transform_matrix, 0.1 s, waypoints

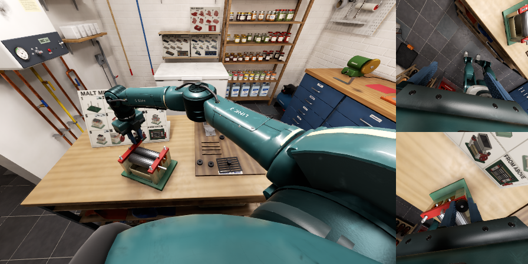R 597 -30 136, 0 0 -100, 46 -89 0, 27. L 298 272 367, 0 0 -100, 0 -100 0, 110. Base. Head -32 43. Camera 100 -43 562, 62 -39 -68, -53 -85 0
right matrix: 0.889 0.458 0.004 0.597 0.458 -0.889 0.000 -0.030 0.004 0.002 -1.000 0.136; gripper: 0.027
left matrix: 1.000 0.001 -0.004 0.298 0.001 -1.000 0.001 0.272 -0.004 -0.001 -1.000 0.367; gripper: 0.110
base: 0.000 0.000 0.000
head: -0.556 0.749

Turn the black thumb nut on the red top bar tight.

right matrix: 0.983 -0.184 0.005 0.594 -0.184 -0.983 -0.003 -0.031 0.005 0.002 -1.000 0.136; gripper: 0.000
left matrix: 1.000 0.001 0.000 0.299 0.001 -1.000 -0.001 0.271 0.000 0.001 -1.000 0.367
base: -0.001 0.000 0.000
head: -0.553 0.748
